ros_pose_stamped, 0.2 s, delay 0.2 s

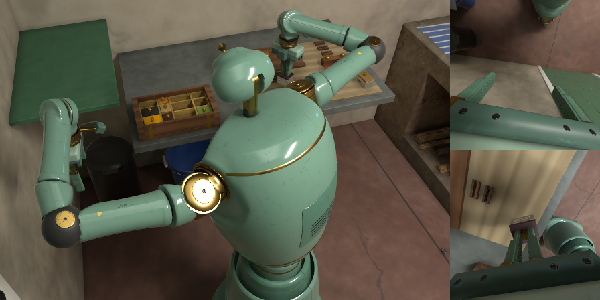R 318 -487 153, 0 -1 -100, -100 1 0, 12. L 455 348 228, 0 0 -100, -76 65 0, 110. Base. Camera -369 694 1124, 45 -53 -72, -77 -63 -2
right_pose: {position: {x: 0.3176, y: -0.4869, z: 0.1527}, orientation: {x: 0.705, y: -0.710, z: 0.003, w: 0.005}}
right_gripper: {position: 0.0117}
left_pose: {position: {x: 0.4546, y: 0.3481, z: 0.2282}, orientation: {x: 0.421, y: -0.907, z: -0.002, w: 0.000}}
left_gripper: {position: 0.1100}
base: {forward: 0.0000, left: 0.0000, turn_left: 0.000}

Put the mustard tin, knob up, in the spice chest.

right_pose: {position: {x: 0.3906, y: -0.4041, z: 0.1521}, orientation: {x: 0.818, y: -0.575, z: 0.000, w: 0.000}}
right_gripper: {position: 0.0000}
left_pose: {position: {x: 0.4543, y: 0.3482, z: 0.2285}, orientation: {x: 0.421, y: -0.907, z: -0.002, w: 0.000}}
base: {forward: -0.0001, left: 0.0001, turn_left: 0.000}
